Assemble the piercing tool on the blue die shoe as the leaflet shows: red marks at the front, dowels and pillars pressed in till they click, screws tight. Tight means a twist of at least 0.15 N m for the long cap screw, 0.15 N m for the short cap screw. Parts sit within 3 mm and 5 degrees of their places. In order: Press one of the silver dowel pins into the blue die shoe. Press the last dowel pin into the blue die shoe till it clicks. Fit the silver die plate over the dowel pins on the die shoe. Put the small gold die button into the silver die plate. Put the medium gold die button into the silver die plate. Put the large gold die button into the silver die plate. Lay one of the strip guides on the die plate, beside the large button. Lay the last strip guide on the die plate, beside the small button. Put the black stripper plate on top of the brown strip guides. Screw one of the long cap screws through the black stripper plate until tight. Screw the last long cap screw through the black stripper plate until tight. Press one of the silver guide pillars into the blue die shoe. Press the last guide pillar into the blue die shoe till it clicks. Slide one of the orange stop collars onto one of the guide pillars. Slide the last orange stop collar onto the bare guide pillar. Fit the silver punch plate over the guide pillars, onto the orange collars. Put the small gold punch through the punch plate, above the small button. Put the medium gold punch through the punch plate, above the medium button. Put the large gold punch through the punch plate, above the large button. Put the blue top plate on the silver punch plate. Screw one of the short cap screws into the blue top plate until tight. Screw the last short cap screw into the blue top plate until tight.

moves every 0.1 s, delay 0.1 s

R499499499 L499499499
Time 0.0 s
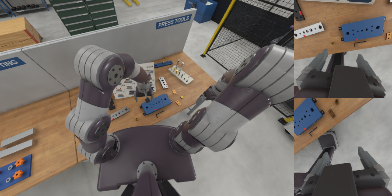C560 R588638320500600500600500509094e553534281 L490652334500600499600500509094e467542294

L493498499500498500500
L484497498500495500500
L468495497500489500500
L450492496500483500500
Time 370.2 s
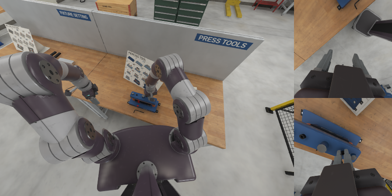C560 R502683353500600501598499518011e517565320 L413641329500600500537500407066e435537282

R501499500500556501500
R501499500501556501500
R501499500501556501500
R501499500501556501500
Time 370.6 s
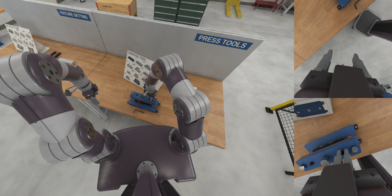C560 R502683353500600500580500440011e517566320 L413641329500600500537500407066e435537282

R501499499501556501500
R501499499501556501500
R501498499500556500500
R501498499500556500500
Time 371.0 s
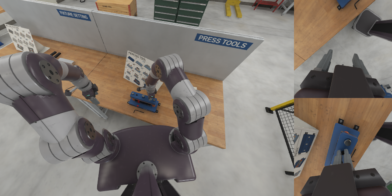C560 R502683353500600500509500400011e517565320 L413641329500600500537500407066e435537282

R501498499501555500500
R501498499501556501500
R501498499501544501500
R501498499500521500500
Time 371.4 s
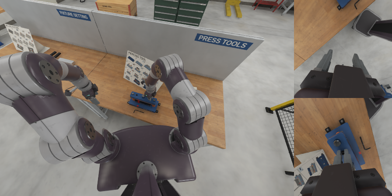C560 R502683353500600500432500426011e517565320 L413640329500600500537500407066e435537281

hold
hold
R501498499500500500510
R501498499500500500509
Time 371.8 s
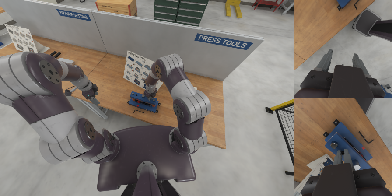C560 R502683353500600500420500440011e517566320 L413640329500600500537500407066e435537281

R501499499500499500500
R501500499500492500500
R501501499500483500500
R500500499500467500500
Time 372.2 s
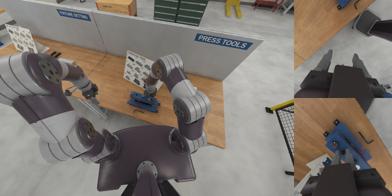C560 R502683353500600500423500437020e517565320 L413641329500600500537500407066e435537282

R500500499500453499500
R501499499500447499500
R501499499500446500500
R501499499500446500500
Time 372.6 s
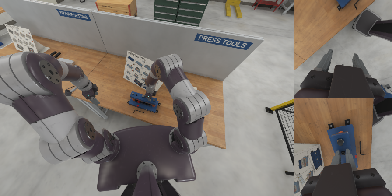C560 R502683353501600500474501403020e517566320 L413641329500600500537500407066e435537282

R501499499500445500500
R501499499500445500500
R501499499500445500500
R501500499500446499500
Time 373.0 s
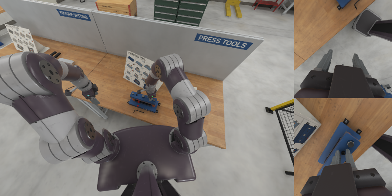C560 R502683353500600501552501415020e517565320 L413640329500600500537500407066e435537282

R500500499500446499500
R500499499500445499500
R501499499500445500500
R501499499499446500500
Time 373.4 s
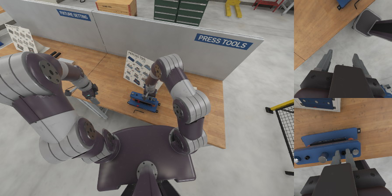C560 R502683353500600501598500479020e517566320 L413641329500600500537500407066e435537282

R501499499500446499500
R501499499500446499500
R501499499500445499500
R501499499500445500500
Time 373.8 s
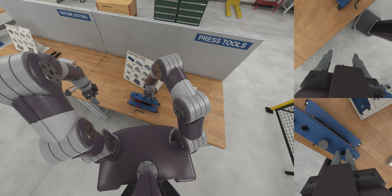C560 R502683353500600501582499557020e517566320 L413640329500600500537500407066e435537282

R500499499500445500500
R501499499500445499500
R501500499500445499500
R501500499500446500500
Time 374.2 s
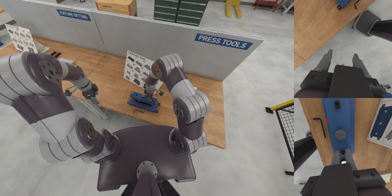C560 R502683353500600500515500599020e517565320 L413640329500600500537500407066e435537282

R500499499500446500500
R501499499500446499500
R501499499500445499500
R501499499500445500500
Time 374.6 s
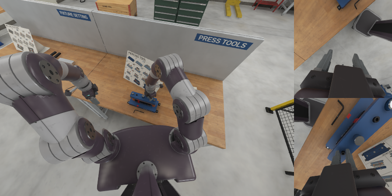C560 R502683353500600500439500580020e517566320 L413640329500600500537500407066e435537282

R501499499500446500500
R501499499500446500500
R500500499500449500500
R500500499500468500500
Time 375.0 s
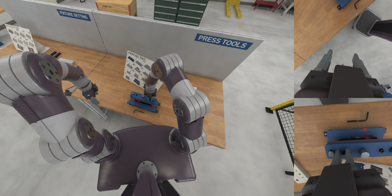C560 R502683353500600500400500501020e517566320 L413640329500600500537500407066e435537282

R501499499500488500500
hold
R501499499500500500481
hold
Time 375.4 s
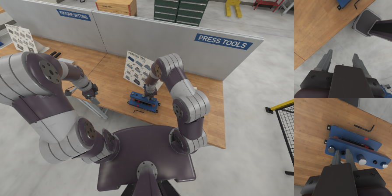C560 R502683353500600500402500481020e517565320 L413641329500600500537500407066e435537282

hold
hold
R501499499501504500500
R501499499501523500500
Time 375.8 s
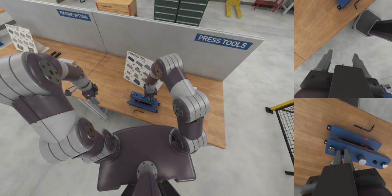C560 R502683353500600500402500481012e517565320 L413640329500600500537500407066e435537282

R501499499500544501500
R501499499500554501500
R501499499500556501500
R501499499500556500500
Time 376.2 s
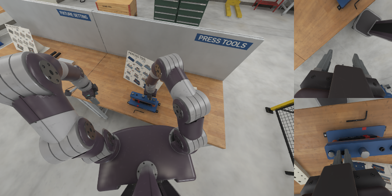C560 R502683353500600500406500535012e517565320 L413641329500600500537500407066e435537282

R501499499500556501500
R501499499501556501500
R501499499501556500500
R501499499500557500500
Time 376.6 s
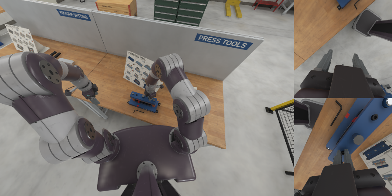C560 R502683353500600500462500592012e517565320 L413641329500600500537500407066e435537281

R501499499500556501500
R501499499500556501500
R501499499500556501500
R501499499500556500500
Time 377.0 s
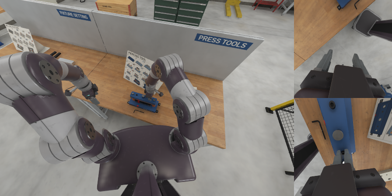C560 R502683353500600500543500590012e517566320 L413640329500600500537500407066e435537281

R501499499500556500500
R501499499500556501500
R501499499501556501500
R501499499501556501500
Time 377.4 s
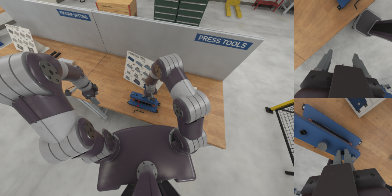C560 R502683353500600500596500529012e517566320 L413641329500600500537500407066e435537281

R501499499500556501500
R501499499500557501500
R501499499500557501500
R501499499500556501500
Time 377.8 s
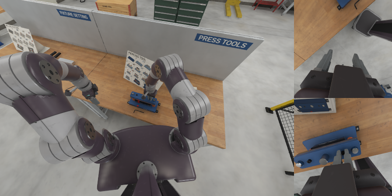C560 R502683353500600500586500449012e517566320 L413641329500600500537500407066e435537281

R501499499501556501500
R501499499501556500500
R501499499501556500500
R501499499501556501500
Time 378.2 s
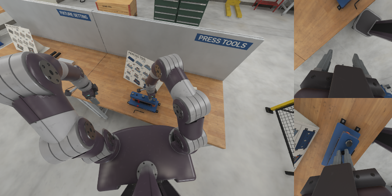C560 R502683353500600500519500402012e517566320 L413641329500600500537500407066e435537281

R501498499501556501500
R501498499501557500500
R501498499500553500500
R501498499500533500500
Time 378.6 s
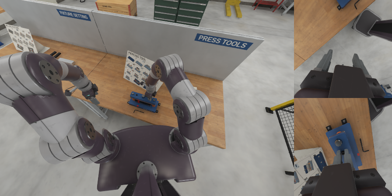C560 R502683353500600500440500420012e517566320 L413641329500600500537500407066e435537281

hold
hold
hold
R501498499501500500510
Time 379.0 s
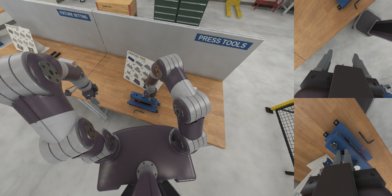C560 R502684353500600500420500440012e517566320 L413640329500600500537500407066e435537281

R501498499501500500508
R501499499500500500500
hold
R500500499500496500500
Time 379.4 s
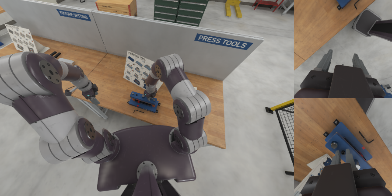C560 R502683353500600501420501440020e517566320 L413640329500600500537500407066e435537282

R500500499500489500500
R501500499500475500500
R501500499500459500500
R501500499500449499500
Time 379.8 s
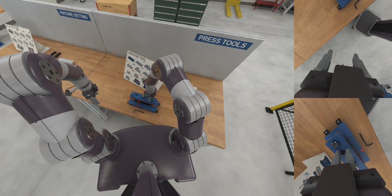C560 R502684353500600501432501426020e517566320 L413641329500600500537500407066e435537282

R501499499500446499500
R501499499500445500500
R501499499500445500500
R501499499500446500500
